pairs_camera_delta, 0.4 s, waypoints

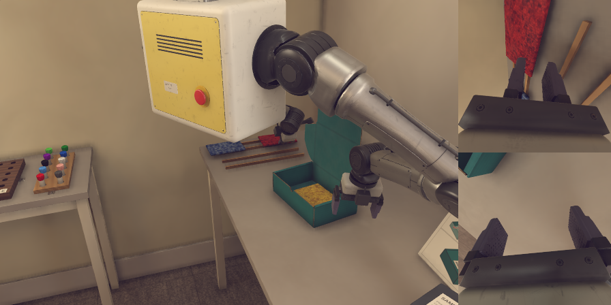R 338 152 1113, -3 80 61, 99 9 -7, 94. L 220 -63 1700, -10 34 94, 18 93 -32, 28. Base. Camera 1565, -6 -90 -44

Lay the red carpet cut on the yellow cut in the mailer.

R: position x=+0 y=+0 z=+0 | L: position x=-6 y=+15 z=+64 rotation rx=+0.1 ry=+0.5 rz=+0.4 | base forward=+0 left=+0 turn_left=+0.0
